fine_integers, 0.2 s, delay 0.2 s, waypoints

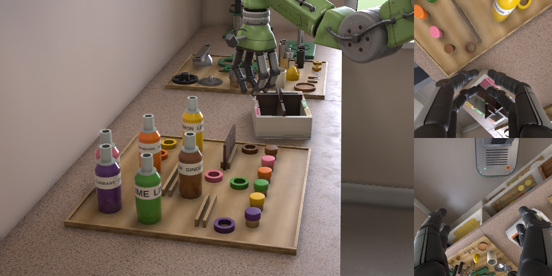R 356 -156 219, 0 0 -100, 0 100 0, 126, tips 18 -74 147, 18 74 147, -18 74 147, -18 -74 147. L 498 209 138, -2 0 -100, 100 2 -2, 15, tips 19 16 147, 18 -16 147, -18 -16 146, -18 15 146. Base. Camera -437 1155 591, 70 -60 -40, -65 -76 0
35593,-15629,21928,-2,-31400,-12,12610,1842,-7382,14668,1842,7363,14674,-1842,7363,14674,-1842,-7363,14674,49765,20860,13822,-21888,-22333,182,1512,1870,1559,14673,1842,-1553,14658,-1842,-1597,14634,-1842,1539,14609,0,0,0

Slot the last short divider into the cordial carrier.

35614,-15663,21921,-2,-31414,-6,12610,1842,-7381,14669,1842,7362,14675,-1842,7362,14675,-1842,-7362,14675,47766,25892,13672,-18132,-25622,72,1515,1868,1556,14676,1842,-1503,14669,-1842,-1525,14621,-1842,1573,14620,16,18,-8
